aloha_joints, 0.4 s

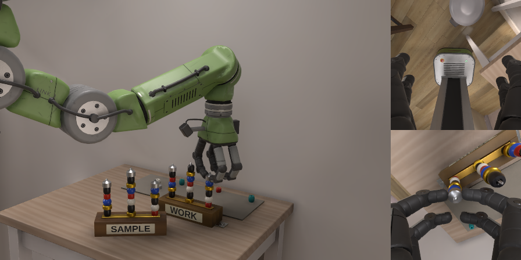R joints 67 -7 60 58 123 143 38, 247 -597 917, 0 0 -100, 95 31 0, 15, tips 18 -16 130, 18 15 130, -18 13 129, -18 -14 129. L joints -29 -11 81 44 118 151 -124, 459 -10 987, 0 0 -100, 0 -100 0, 126, tips 18 74 147, 18 -74 147, -18 -74 147, -18 74 147. Torso joints 752. Base. Camera -658 -377 1253, 96 -18 -23, -18 -98 3
[-0.499, -0.200, 1.417, 0.768, 2.054, 2.629, -2.159, 1.00, 0.018, 0.074, 0.147, 0.018, -0.074, 0.147, -0.018, -0.074, 0.147, -0.018, 0.074, 0.147, 1.177, -0.126, 1.039, 1.014, 2.154, 2.502, 0.659, 0.12, 0.018, -0.016, 0.130, 0.018, 0.015, 0.130, -0.018, 0.013, 0.129, -0.018, -0.014, 0.129, 0.752, 0.000, 0.000, 0.000]

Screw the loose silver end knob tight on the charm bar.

[-0.500, -0.201, 1.418, 0.769, 2.053, 2.629, -2.159, 1.00, 0.018, 0.074, 0.147, 0.018, -0.074, 0.147, -0.018, -0.074, 0.147, -0.018, 0.074, 0.147, 1.202, -0.096, 0.926, 1.139, 2.084, 2.591, 1.200, 0.00, 0.018, -0.005, 0.124, 0.018, -0.003, 0.120, -0.018, -0.003, 0.122, -0.018, 0.002, 0.122, 0.752, 0.000, 0.000, 0.000]
